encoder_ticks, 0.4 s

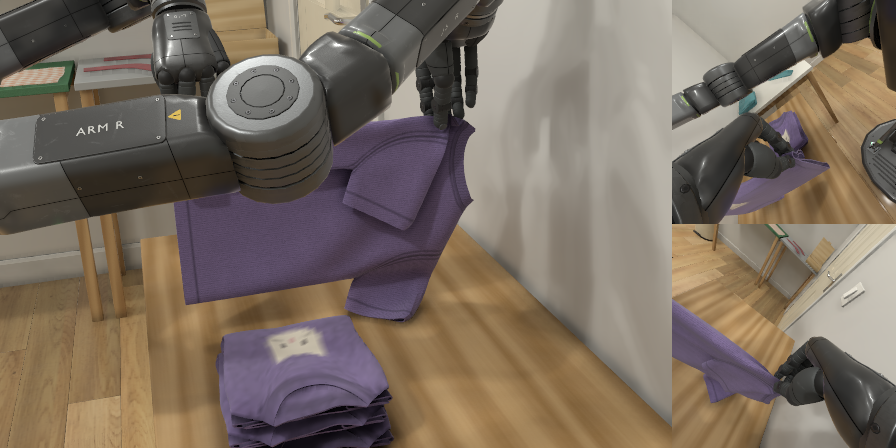R joints 104 24 -59 49 101 -95 -50, 628 -158 241, 0 0 -100, 17 99 0, 1, tips 15 37 125, 21 53 126, 1 52 125, -12 48 122, -27 49 109. L joints 116 15 -77 104 114 -66 -7, 341 -107 242, 0 0 -100, 17 99 0, 0, tips 16 -38 126, 22 -51 126, 8 -51 126, -12 -47 122, -28 -49 109. Torso joints 182. Base. Camera 147 -993 489, 36 86 -37, 91 -40 -5
3232,2322,1377,2601,3201,962,1474,1,15,37,125,21,53,126,1,52,125,-12,48,122,-27,49,109,3364,2218,1173,3228,3346,1300,1964,0,16,-38,126,22,-51,126,8,-51,126,-12,-47,122,-28,-49,109,182,0,0,2048

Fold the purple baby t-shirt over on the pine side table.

3224,2317,1376,2607,3197,972,1479,0,21,80,100,18,27,113,5,39,119,-12,47,122,-27,49,109,3355,2233,1171,3243,3341,1303,1961,0,21,-83,100,18,-26,113,5,-39,119,-12,-47,122,-28,-49,109,182,0,0,2048
